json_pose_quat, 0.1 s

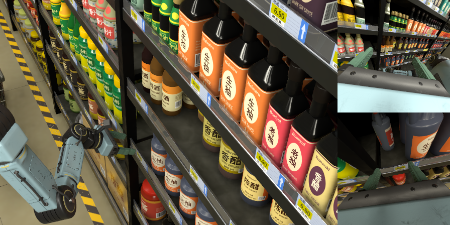R 470 -397 87, 59 -61 -53, -72 -70 1, 76. L 323 63 632, 24 -97 -7, -97 -24 0, 110. Camera -690 -909 1356, 71 22 -66, 31 -95 1
{"right": {"position": [0.470, -0.397, 0.087], "rotation": [0.194, 0.807, -0.336, 0.445], "gripper": 0.076}, "left": {"position": [0.323, 0.063, 0.632], "rotation": [0.420, 0.575, -0.451, 0.538], "gripper": 0.110}}

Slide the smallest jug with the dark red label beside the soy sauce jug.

{"right": {"position": [0.483, -0.408, 0.086], "rotation": [0.190, 0.810, -0.329, 0.447]}}
